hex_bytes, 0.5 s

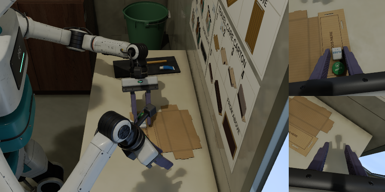R 64 743 583, 49 82 29, 51 0 -86, 45. L 3 831 822, 8 84 -54, -99 0 -15, 37. Base. Camera 853, 1 65 76, 100 -1 0

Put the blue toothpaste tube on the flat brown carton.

800800800800800800A678DB7C85C885D82076CB5F800800800
